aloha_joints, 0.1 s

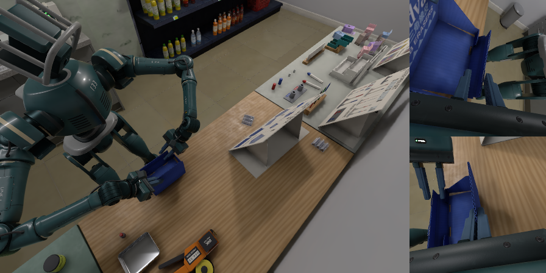R joints 71 51 -80 112 -91 43 -17, 467 -63 106, 25 70 -67, 95 -32 2, 3. L joints 86 38 -101 94 -48 67 -60, 396 55 76, -42 -56 -71, -91 29 31, 25. Torso joints 393. Base. Camera 792 -231 866, -29 49 -82, 87 50 -2
[1.498, 0.659, -1.765, 1.633, -0.846, 1.165, -1.039, 0.23, 1.234, 0.896, -1.400, 1.961, -1.597, 0.743, -0.300, 0.02, 0.393, 0.000, 0.000, 0.000]

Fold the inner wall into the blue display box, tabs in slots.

[1.526, 0.763, -1.762, 1.822, -0.948, 1.030, -1.018, 0.25, 1.234, 0.895, -1.399, 1.957, -1.590, 0.746, -0.306, 0.00, 0.393, 0.000, 0.000, 0.000]
